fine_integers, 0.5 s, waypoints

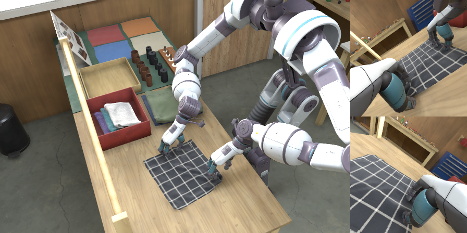R 588 83 20, 0 3 -100, 98 21 1, 37, tips 21 30 152, 29 86 154, 6 88 154. L 437 284 51, 1 0 -100, -99 -13 -1, 50, tips 21 -23 153, 30 -93 154, 5 -93 154. Base. Camera 868 1005 1221, -22 -67 -71, -94 35 -4
58763,8318,1997,-19615,-24249,-394,3671,2137,2963,15238,2945,8599,15432,613,8750,15399,43741,28384,5121,-23571,20682,-42,5002,2129,-2285,15299,2987,-9341,15436,544,-9313,15419,0,0,0

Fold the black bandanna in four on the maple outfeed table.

58761,8295,1817,-19624,-24254,-401,3884,2140,2833,15293,2951,8632,15363,611,8743,15408,43797,28359,4386,-22944,21229,-252,4559,2129,-2585,15299,2987,-9091,15436,546,-9217,15417,-5,3,4
